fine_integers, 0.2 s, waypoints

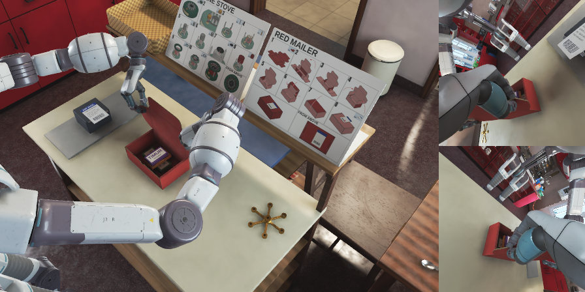R 704 -150 191, 15 39 -91, -92 38 1, 0, tips 20 46 152, 29 61 154, 9 56 79. L 712 144 186, 9 -41 -91, 97 25 -1, 0, tips 22 -49 151, 29 -67 152, 6 -71 153. Base. Camera 85 -883 1302, 47 45 -76, 69 -73 0
70394,-15035,19096,-15359,22973,3473,0,2000,4597,15227,2916,6119,15389,853,5557,7890,71244,14411,18626,17060,21993,-3842,0,2172,-4923,15077,2898,-6663,15221,639,-7101,15348,0,0,0

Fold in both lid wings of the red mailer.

70059,-14906,19103,-14052,23585,3208,0,2897,6601,14526,2818,4421,14690,854,5559,7879,70905,14293,18632,15786,22692,-3587,0,2353,-6186,14570,2975,-5934,14918,660,-6484,15080,-4,-4,2
